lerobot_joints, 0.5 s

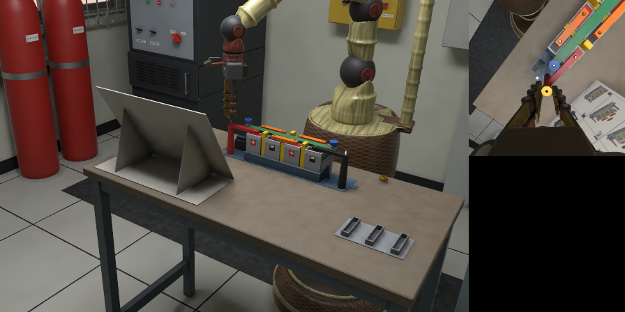R joints 39 0 29 99 0 52 -167, 432 -316 156, -1 -1 -100, 78 62 -1, 22. Torso joints 186. Base. Camera 1799 413 713, -80 -42 -42, -47 88 2
{"j1.pos": 39.0, "j2.pos": -0.4, "j3.pos": 28.6, "j4.pos": 99.3, "j5.pos": -0.3, "j6.pos": 51.8, "j7.pos": -167.3, "grip.pos": 16, "t1.pos": 186.0, "forward.pos": 0.0, "left.pos": 0.0, "turn_left.pos": 0.0}

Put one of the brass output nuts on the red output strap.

{"j1.pos": 38.8, "j2.pos": 0.1, "j3.pos": 29.0, "j4.pos": 99.4, "j5.pos": -0.3, "j6.pos": 50.8, "j7.pos": -167.1, "grip.pos": 8, "t1.pos": 185.9, "forward.pos": 0.0, "left.pos": 0.1, "turn_left.pos": 0.0}
